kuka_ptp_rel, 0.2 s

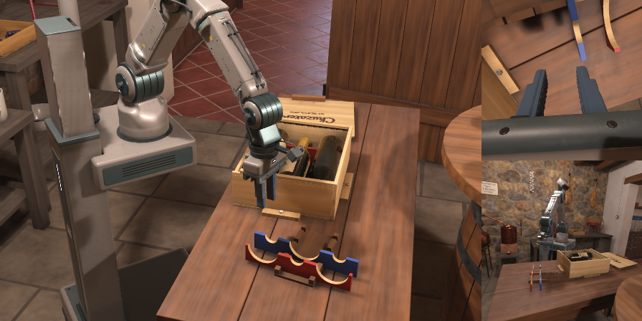R joints 79 33 -1 99 2 44 -16, 164 -527 133, 3 -6 -100, -91 -42 0, 31. Torso joints 515. Base. Camera -449 -1513 913, 42 76 -50, 88 -48 0

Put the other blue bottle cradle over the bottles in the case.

PTP_REL {A1 3.86, A2 2.11, A3 1.96, A4 -0.56, A5 -0.17, A6 -1.76, A7 -8.27}
